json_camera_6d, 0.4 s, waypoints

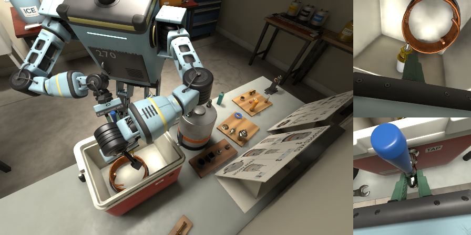R -263 45 768, 32 93 20, -83 38 -42, 21. L -192 134 653, -9 36 93, -82 50 -28, 0. Base. Camera 1542, 6 -65 -76
{"right": {"position": [-0.263, 0.045, 0.768], "rotation": [0.461, 0.034, -0.887, -0.828, 0.377, -0.416], "gripper": 0.021}, "left": {"position": [-0.192, 0.134, 0.653], "rotation": [0.565, 0.787, -0.250, -0.820, 0.500, -0.279], "gripper": 0.000}, "base": [0.000, 0.000, 0.000]}

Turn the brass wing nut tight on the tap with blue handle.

{"right": {"position": [-0.264, 0.045, 0.768], "rotation": [0.461, 0.034, -0.887, -0.827, 0.378, -0.416], "gripper": 0.000}, "left": {"position": [-0.154, 0.124, 0.684], "rotation": [0.527, 0.810, -0.256, -0.826, 0.416, -0.381], "gripper": 0.000}, "base": [0.000, 0.000, 0.000]}
